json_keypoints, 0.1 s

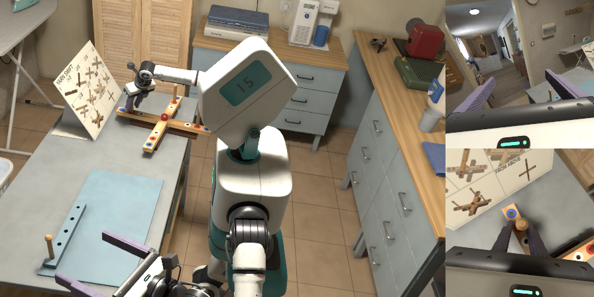R 508 -659 93, 29 -32 -90, -73 -68 0, 36. L 417 404 406, 90 -43 -7, -44 -89 -10, 128. Base. Camera 223 953 1151, -7 -79 -61, -99 -1 13
{"right": {"points": [473.1, -621.2, 201.7, 528.7, -640.1, 93.4, 487.7, -678.1, 93.4]}, "left": {"points": [308.9, 456.4, 414.1, 384.1, 338.2, 398.7, 449.2, 470.3, 412.9]}, "base": [0.0, 0.0, 0.000]}

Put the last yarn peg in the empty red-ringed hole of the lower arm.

{"right": {"points": [471.8, -619.6, 203.6, 527.4, -638.5, 95.3, 486.4, -676.5, 95.3]}, "left": {"points": [308.9, 456.5, 414.0, 384.1, 338.2, 398.6, 449.2, 470.3, 412.8]}}
